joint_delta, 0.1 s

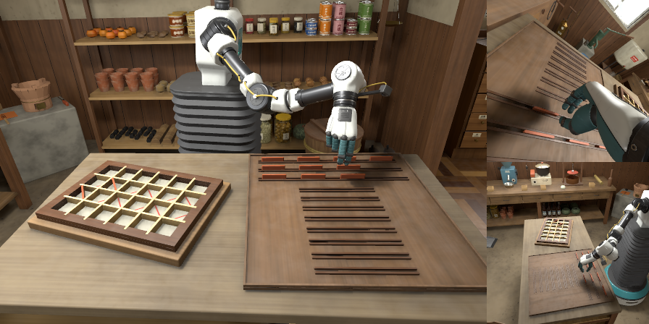R joints 49 38 62 -8 -99 66, 485 -643 74, 0 0 -100, -8 -100 0, 13, tips 15 31 125, 21 60 125, 4 59 125, -9 38 59, -21 38 55. Torso joints 305. Base. Camera 358 -1481 531, -16 85 -50, 99 17 -3

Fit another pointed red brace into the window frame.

R499501502501500501499t501500500i499500500m500500499r500500500l501500500 B499500553
